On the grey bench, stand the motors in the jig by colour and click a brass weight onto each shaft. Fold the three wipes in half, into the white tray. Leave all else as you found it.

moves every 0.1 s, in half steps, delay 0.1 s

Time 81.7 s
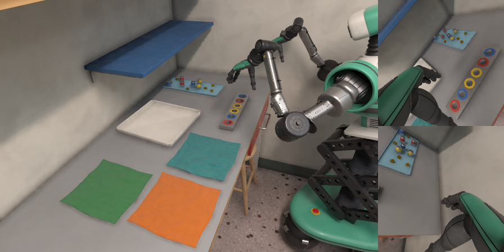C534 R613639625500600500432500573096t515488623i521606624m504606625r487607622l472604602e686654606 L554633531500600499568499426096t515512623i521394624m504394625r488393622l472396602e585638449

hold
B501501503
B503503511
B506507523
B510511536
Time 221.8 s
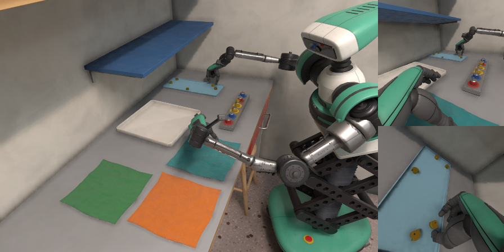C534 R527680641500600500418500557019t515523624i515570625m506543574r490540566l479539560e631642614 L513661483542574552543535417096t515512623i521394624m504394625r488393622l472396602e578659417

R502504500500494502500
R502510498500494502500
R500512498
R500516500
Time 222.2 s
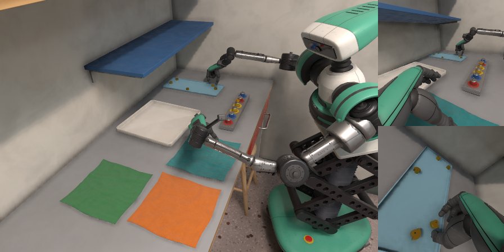C534 R528682641499600500416499554019t515523624i515570625m506543574r490540566l479539560e632642614 L514661483542574552543535417096t515512623i521394624m504394625r488393622l472396602e578659417

R500514500
R500510500
R500506500
R500502500
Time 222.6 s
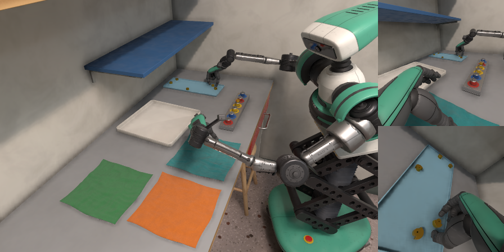C534 R528685641499600500416499554019t515523624i515570625m506543574r490540566l479539560e632643614 L513661483542574552543535417096t515512623i521394624m504394625r488393622l472396602e578659417

hold
Rt501503500i500498500
Rt501505500i500495500
Rt500505500
Rt500505500i500495500
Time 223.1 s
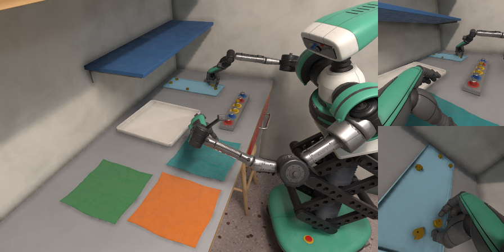C534 R528685641499600500416499554014t515526624i515567625m506543574r490540566l479539560e632643614 L513661483542574552543535417096t515512623i521394624m504394625r488393622l472396602e578659417

Rt500504500i500495500
Rt500504500i500495500
Rt500504500i500495500
Rt500502499i500497499
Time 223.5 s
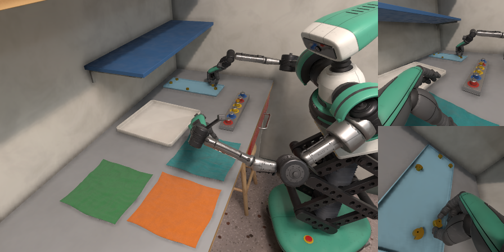C534 R528685641499600500416499554008t515530625i515563626m506543574r490540566l479539560e632643614 L513661483542574552543535417096t515512623i521394624m504394625r488393622l472396602e578659417

Rt500507498i501493498m500500498r500501498l500501498
Rt501512496i502489496m500500497r500500497l501500497
Rt501513496i502488496m500500497r500500497
R502500500t501513496i502488496m500500497r500500497l501500497
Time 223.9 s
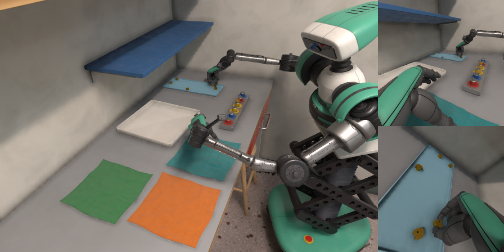C534 R527685641499600500416499554006t515532624i516561625m506544572r490540564l479539558e632643614 L513661483542574552543535417096t515512623i521394624m504394625r488393622l472396602e578659417

Rm500500497r500500497
Rm500500497r500500497l500500497
Rm500500497r500500497l500500498
hold
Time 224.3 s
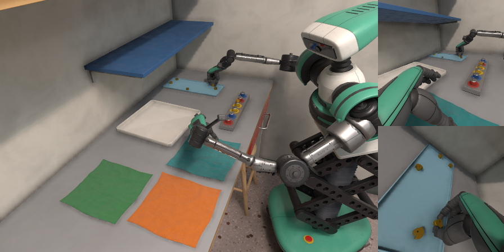C534 R528685641499600500416499554005t515532624i516561625m507544569r490540561l479539555e632643614 L514661483542574552543535417096t515512623i521394624m504394625r488393622l472396602e578659417

R500496500m500500497r500501497l500501498
R500494500
R500488500m500500497l500501498
R500484500m500500497r499501499l500501499
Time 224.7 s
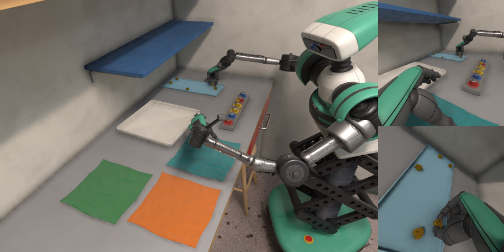C534 R528684641499600500416499554005t515532624i516561625m507544565r491541558l479540552e632643614 L513661483542574552543535417096t515512623i521394624m504394625r488393622l472396602e578659417

R500478500
R500478498
R500484498m500501499r500501499l500501499
R502492500
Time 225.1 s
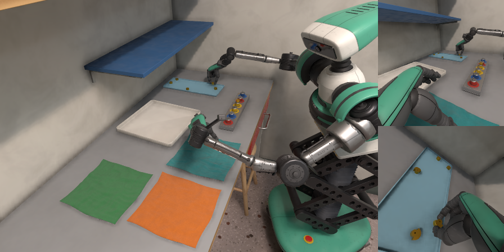C534 R527680641499600500416499554005t515532624i516561625m507544563r490541557l478541552e632642614 L514661483542574552543535417096t515512623i521394624m504394625r488393622l472396602e578659417

hold
hold
hold
R504492494500498500500
R507482488500494498500
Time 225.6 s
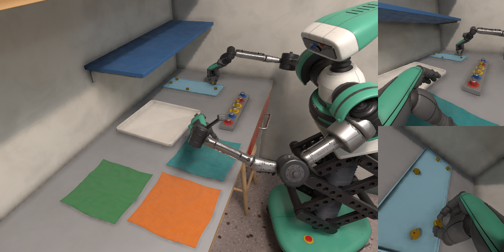C534 R528680641499600500416499554006t515532624i516561625m507545562r490542556l478542551e632641614 L513661483542574552543535417096t515512623i521394624m504394625r488393622l472396602e578659417

R515470479502490498500
R522466471500486498500
R529464460500480500500
R535466452498474500500
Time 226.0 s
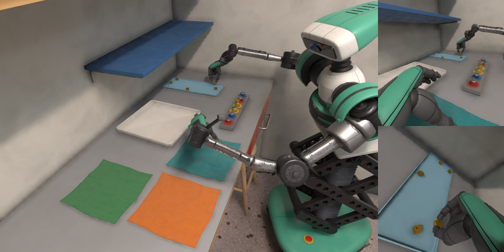C534 R531674637500600500412500547006t515532624i516561625m507545562r490542556l478542551e637641615 L513661483542574553543535417096t515512623i521394624m504394625r488393622l472396602e578659417

R543470445500470498500t502514496i502487496r500501499
R546476441500468498500
R550484439500464498500
R554488438498464500500i502486495
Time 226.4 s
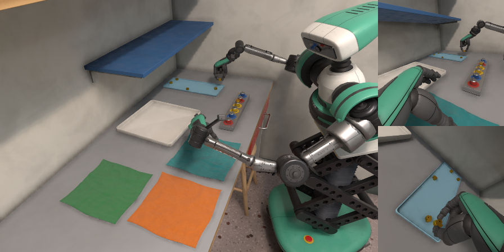C534 R540668627500600501404500529005t516533624i516561625m507545562r490543556l478542551e644649612 L513661483542574553543535417096t515512623i521394624m504394625r488393622l472396602e578659417

R554488436498462500500
R554488436498462498500
R552490437500464498500
R552492437498464498500
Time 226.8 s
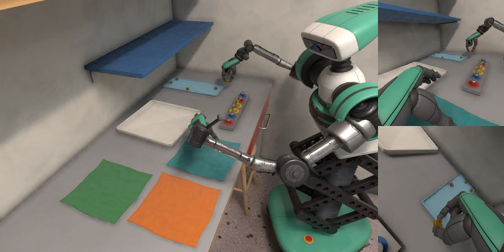C534 R551666615500600501400500504005t516532624i516561625m507545562r490543556l478542551e650656607 L514660483542574553543535417096t515512623i521394624m504394625r488393622l472396602e578659417

R552496437498466500500e531522480
R550500439498470500500
R547508445498476500500
R539512455498480502500
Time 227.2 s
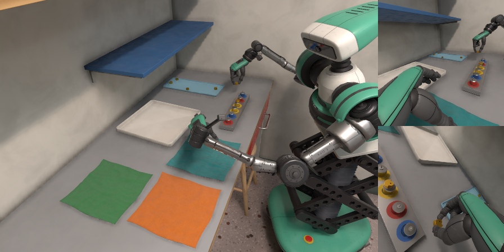C534 R562666603499600501402499482005t516532624i516561625m507545562r490543556l478542551e657661603 L514661483542574552543535417096t515512623i521394624m504394625r488393622l472396602e578659417

R528516466498486502500
R517514479498492500500
R509510487
R504508494
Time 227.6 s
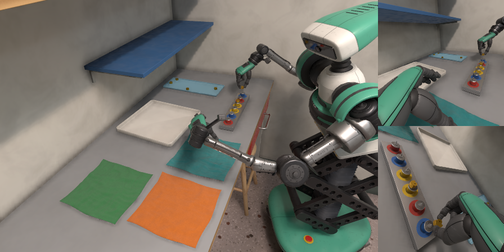C534 R567668597498600500403498474005t516532624i516561625m507545562r490543556l478542551e660665599 L514660483542574552543535417096t515512623i521394624m504394625r488393622l472396602e578659417

R502504498
hold
hold
hold
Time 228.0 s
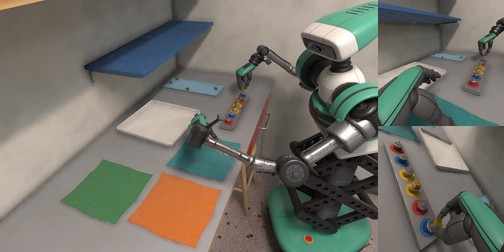C534 R567669596498600500403498474005t516532624i516561625m507545562r490543556l478542551e661665599 L514661483542574552543535417096t515512623i521394624m504394625r488393622l472396602e578659417

R502502500
R504504502
R506504502
R504504500502500502500
hold
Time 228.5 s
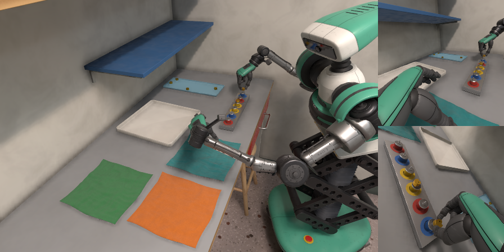C534 R568670596498600500403498474005t516532624i516561625m507545562r490543556l478542551e662666598 L514661483542574552543535417096t515512623i521394624m504394625r488393622l472396602e578659417

R502502500
hold
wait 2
R500498498
hold
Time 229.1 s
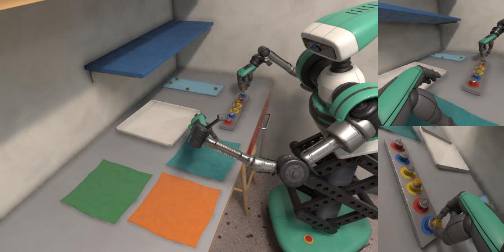C534 R568671596498600501403498474005t516532624i516561625m507545562r490543556l478542551e662666597 L514661483542574552543535417096t515512623i521394624m504394625r488393622l472396602e578659417

R500496498
hold
R502498498
hold
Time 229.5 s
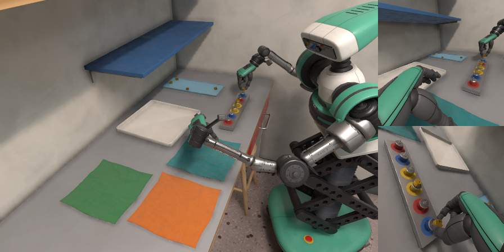C534 R568670596498600501403498474005t516532624i516561625m507545562r490543556l478542551e662666597 L513661483542574552543535417096t515512623i521394624m504394625r488393622l472396602e578659417

hold
hold
R500500502
hold
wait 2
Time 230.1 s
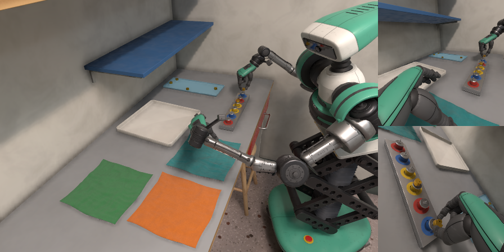C534 R568670596498600501403498474005t516532624i516561625m507545562r490543556l478542551e662666597 L514661483542574552543535417096t515512623i521394624m504394625r488393622l472396602e578659417

hold
R500500500
R500502500
R500504500
R500504500
R500504500t500513496
R500506500
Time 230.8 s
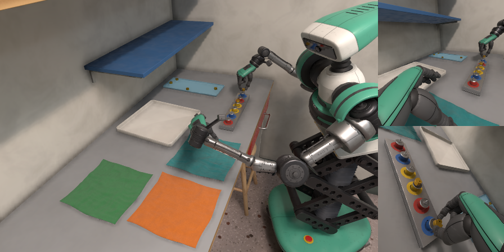C534 R568671596498600501403498474005t516532624i516561625m507545562r490543556l478542551e662666597 L514661483542574552543535417096t515512623i521394624m504394625r488393622l472396602e578659417

R500506500
R500506500
R500504500
R500504500
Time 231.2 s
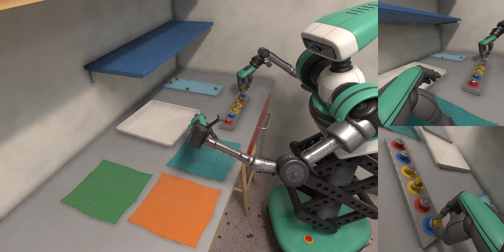C534 R568673596498600501403498474005t515532624i516561625m507545562r490543556l478542551e663666596 L514661483542574552543535417096t515512623i521394624m504394625r488393622l472396602e578659417

hold
hold
R502500500
hold
hold
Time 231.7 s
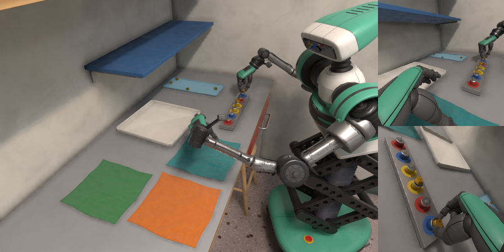C534 R568673596498600501403498474005t515532624i516561625m507545562r490543556l478542551e663667596 L514661483542574552543535417096t515512623i521394624m504394625r488393622l472396602e578659417

hold
Rt501507498i501493498
Rt501500500i500499500
Rt500499500i500501500
Rt500499500i500501500
R500500500t500498500i500502500
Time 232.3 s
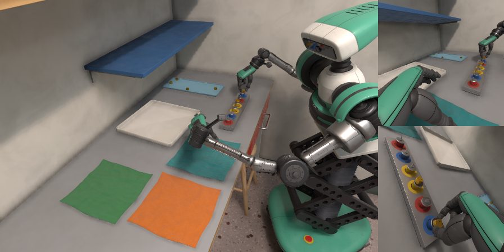C534 R569673596498600501403498474009t515530624i516563626m507545562r490543556l478542551e663667596 L514661483542574552543535417096t515512623i521394624m504394625r488393622l472396602e578659417

Rt500497500i500502500
Rt500493500i500507500m500499504r500499504l500499503
Rm500498507
Rm500498508r500498507l501498506
Rm500500506r500499504l500499503
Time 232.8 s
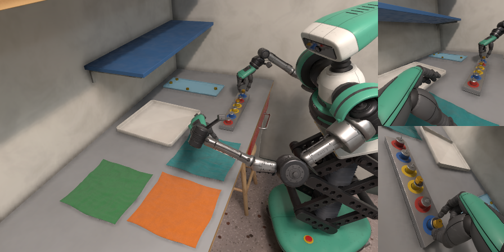C534 R568673596498600501403498474017t515524624i516569626m507543567r490542559l478541553e663667596 L514661483542574552543535417096t515512623i521394624m504394625r488393622l472396602e578659417

Rm499501505r500500502
Rr500500502l500500502
hold
Ri499500500m500500501
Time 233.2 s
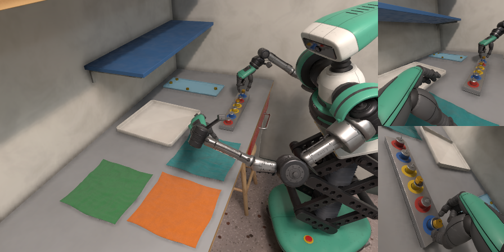C534 R568673596498600501403498474019t515523624i516571626m506544573r490541564l478540558e663667596 L514661483542574552543535417096t515512623i521394624m504394625r488393622l472396602e578659417

Rr500500502l500500502
R500498500
R500494500
R498490502l501499501
R496482504500498500500
R493478509
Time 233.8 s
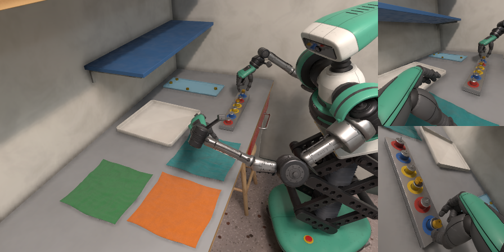C534 R568672597498600501403498474019t515523624i515571626m506543574r490541565l478539560e662666597 L514661483542574552543535417096t515512623i521394624m504394625r488393622l472396602e578659417

R483478517500494500500
R472484526500492498500
R456492539500488498500
R445498552500486498500
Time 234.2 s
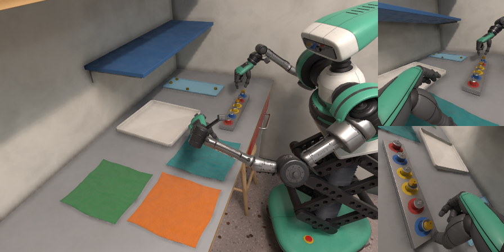C534 R564668600498600501405499469019t515523624i515571626m506543574r490541565l479539560e656661603 L514660483542574553543535417096t515512623i521394624m504394625r488393622l472396602e578659417

R438502560500484500500
R434506562500482500500
R434510564500482500500
R434510564500482500500
